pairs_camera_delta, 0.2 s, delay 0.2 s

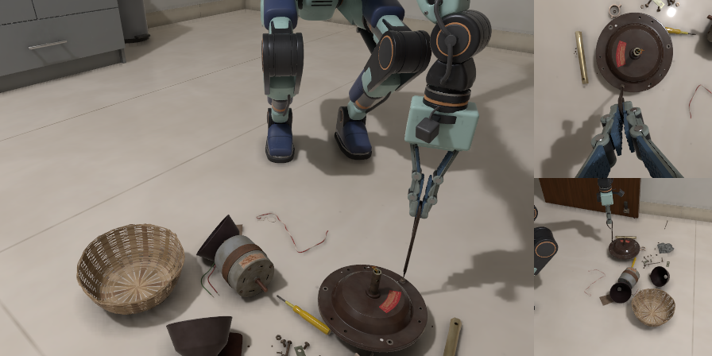R 265 47 715, -2 87 49, -94 -18 28, 4. Camera 636, 0 -85 -53

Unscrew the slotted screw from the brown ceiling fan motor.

position x=+6 y=-1 z=-7 rotation rx=-0.3 ry=+44.3 rz=+27.4 grip=-4
